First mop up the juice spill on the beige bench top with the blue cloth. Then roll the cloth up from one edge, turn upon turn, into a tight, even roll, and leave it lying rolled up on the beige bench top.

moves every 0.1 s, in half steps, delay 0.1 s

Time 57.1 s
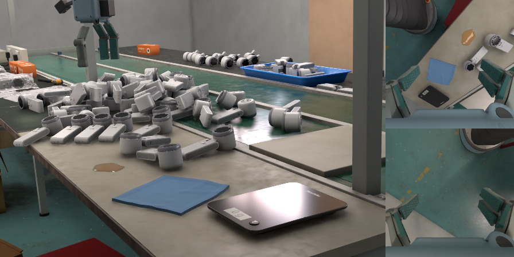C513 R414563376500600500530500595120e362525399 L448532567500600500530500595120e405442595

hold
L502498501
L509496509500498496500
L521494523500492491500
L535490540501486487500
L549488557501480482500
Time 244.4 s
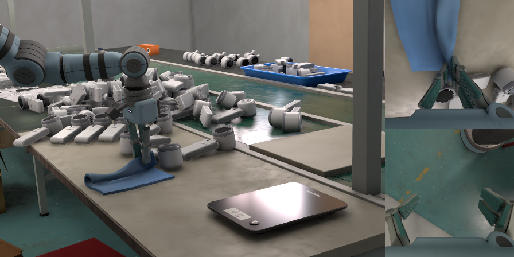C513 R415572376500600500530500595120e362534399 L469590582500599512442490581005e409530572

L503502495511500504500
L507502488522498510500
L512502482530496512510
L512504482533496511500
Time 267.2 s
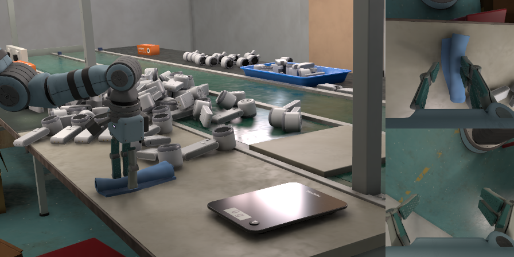C513 R415572376500600500530500595120e362534399 L462591548495599514454485587048e406540552

L510494478479500488500
L513494477478500490500
L513496477478500490500
L512496479480502491500
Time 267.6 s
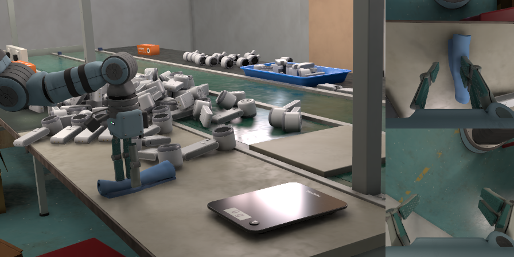C513 R414572376500600500530500595120e362534399 L464590543502600500453501588048e405540556

L510496483483502490500
L506496490488500493500
hold
L500500500
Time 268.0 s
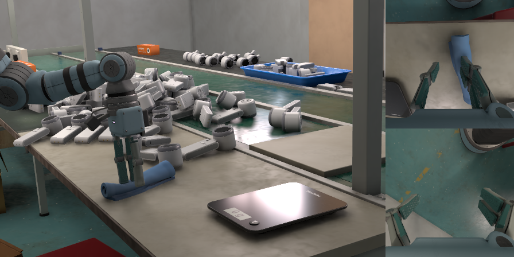C513 R414572376500600500530500595120e362534399 L466589540508599490454513588048e403540558

hold
L500498500
L500484500
L499470502498498499504
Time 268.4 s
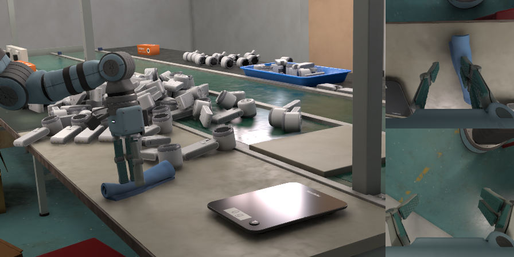C513 R415572376500600500530500595120e362534399 L466588540508599490454513588048e404540559

L495472509490492494500
L491484516479484488508
L489490519474480485500
L488490521472480484504
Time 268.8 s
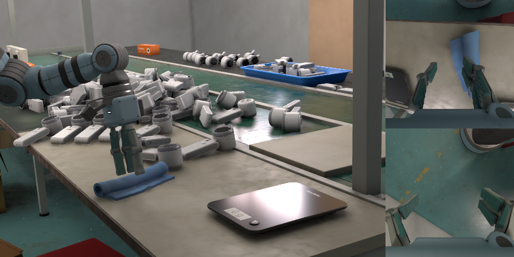C513 R415572376500600500530500595120e362534399 L465584543516597480447526581056e398539570

L488490521473480483500
L488490518474480485500
L491492511483488490500
hold
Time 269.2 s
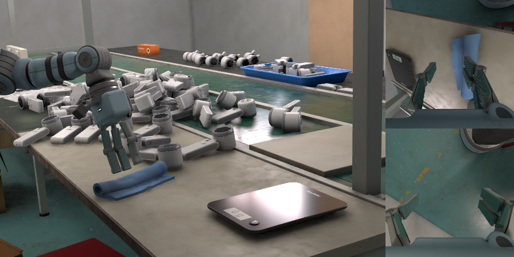C513 R414572376500600500530500595120e362534399 L463582546529590468441543568061e389535584

hold
hold
L501504507510498508500
L502508517521496516500
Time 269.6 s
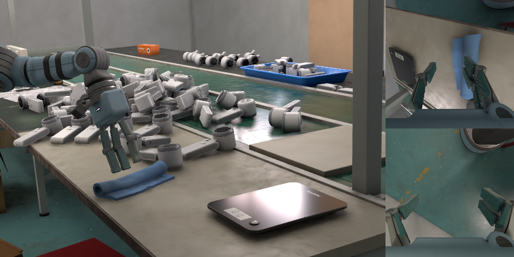C513 R414572376500600500530500595120e362534399 L463582547527592471439539569061e390535584

L503510520525494521500
L503510520525494521500
L503510520525494521500
L502508522528494520497
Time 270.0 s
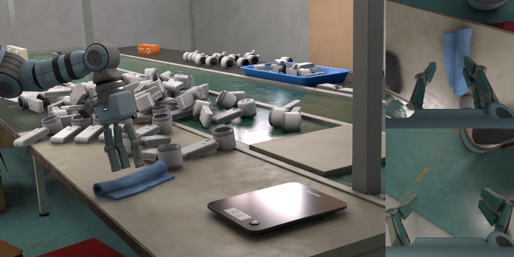C513 R415572376500600500530500595120e362534399 L463584551515598486433521571061e397537574

L502508522528494520500
L501512519526496519500
L500532512518496512500
L500550504
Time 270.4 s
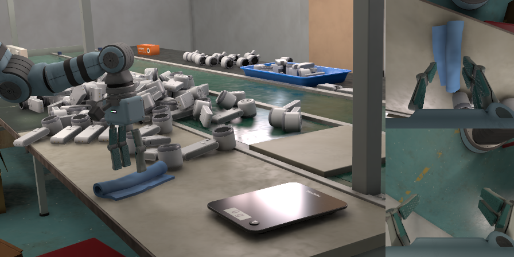C513 R415572376500600500530500595120e362534399 L464588555503600502430501571058e403538565

L498550499
L498534499502500501493
L502516497
L506502494503500502487
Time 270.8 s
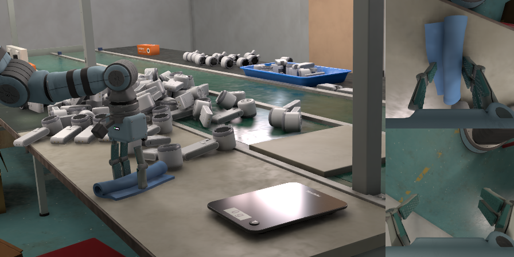C513 R414572376500600500530500595120e362534399 L464595554502600503429499571051e403539562

L506500494508500507500
L507498495514500512493
L508496493516500516500
L509496491518498517495
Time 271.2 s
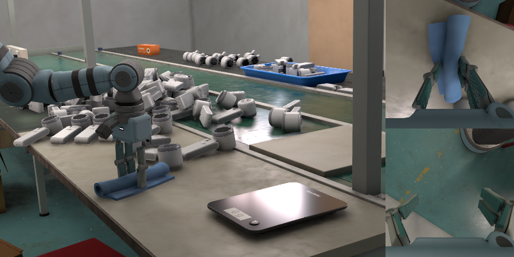C513 R414572376500600500530500595120e362534399 L465594553495599510430489570037e409538555

L510496490520498518500
R500500500 L508498490520500518495
L510496490521500521500
L510496490518500517511
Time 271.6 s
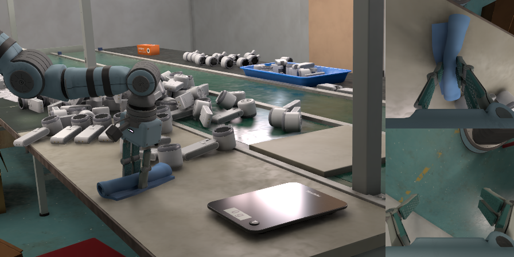C513 R414572376500600500530500595120e362534399 L467594552481595523432470567027e419530544

L511492488503500502500
L512488486489500487518
L512488486483500481500
L512490486485502485504
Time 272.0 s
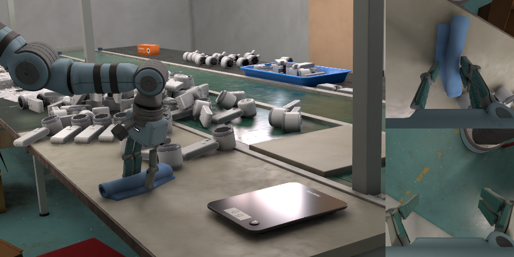C513 R414572376500600500530500595120e362534399 L470592549485597520431475568046e419530544

L514492487490502490500
L515494485492500493500
L510496490
hold
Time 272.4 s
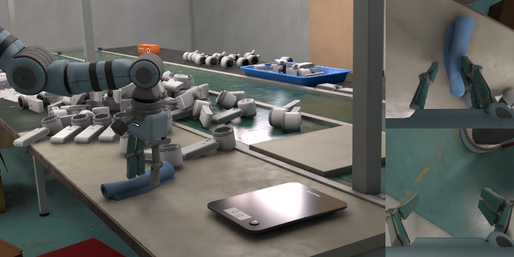C513 R414572376500600500530500595120e362534399 L472590546490598515430482569050e418531545

hold
hold
hold
hold
L501500498492500493503
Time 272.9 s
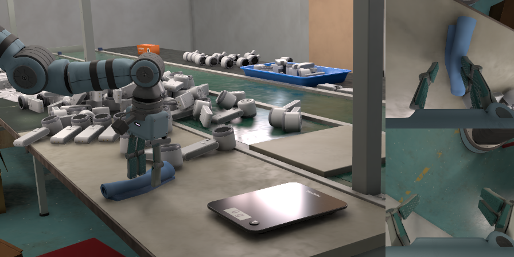C513 R414572376500600500530500595120e362534399 L472590546490598515430482569050e418531545

L504498497483500489504
L506498494480500487500
L509498491481500489500
L515498485485500490500
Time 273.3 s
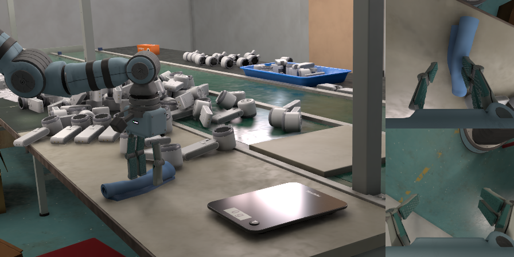C513 R414572376500600500530500595120e362534399 L473590545498600503429497571054e415534550

L519496483488500489500
L518496480488500489500
L516496484486500488503
L509496491
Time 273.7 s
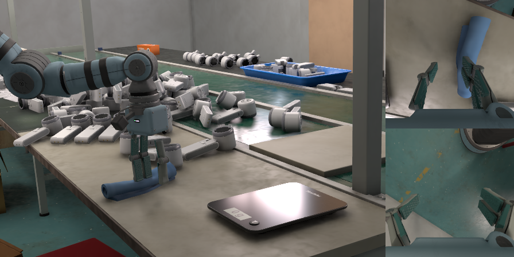C513 R414572376500600500530500595120e362534399 L477589541506600494429508570055e414534552

hold
L500500500
hold
hold
hold
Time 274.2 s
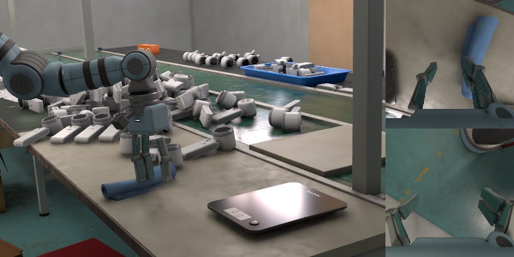C513 R414572376500600500530500595120e362534399 L478589541508599493430510570057e414534552

L493500508500500500479
L486500513502500501460
L483502518503500504460
L484504516504502505460
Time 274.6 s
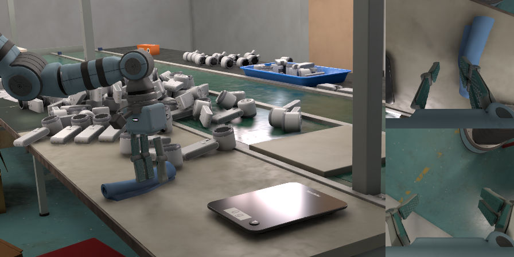C513 R414572376500600500530500595120e362534399 L475589543507600494429509570027e412535554

L485506515504502505473
L486506513503500504500
L486506513503498504500
L485504515504500505500
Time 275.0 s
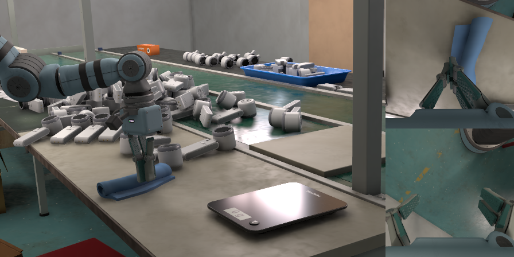C513 R414572376500600500530500595120e362534399 L472591546504600497429505571000e411536556

L484502516506500506500
L485502515506500506500
L485502515508500507500
L485500515508500507500
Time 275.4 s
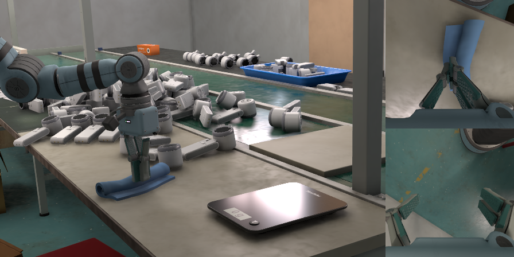C513 R414572376500600500530500595120e362534399 L469591549500600501429500571000e410536556

L491500509504500505500
hold
hold
hold
L500482500
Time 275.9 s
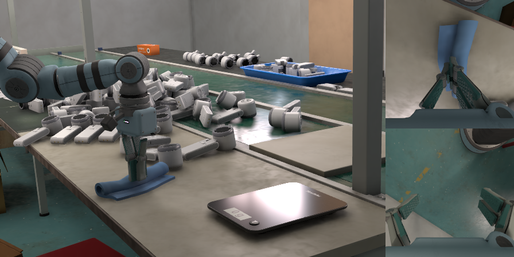C513 R414572376500600500530500595120e362534399 L468591550498600502429497571000e410536556

L500466500498500499510
L497470501490500490508
L493486501479500479510
L487494502474502477500
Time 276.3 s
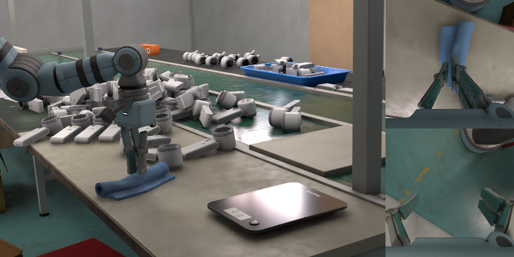C513 R415572376500600500530500595120e362534399 L468586550503600498429503571006e406537563

L486494501472502476508
L487494499471502475500
L489492499471502475504
L489492499471502475500
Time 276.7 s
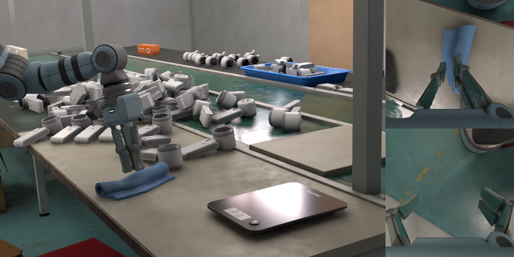C513 R414572376500600500530500595120e362534399 L465585550523595478434532568021e394536578

L487492499471502475505
L487492499471500475500
L487492499471500475504
L487492499471502475500
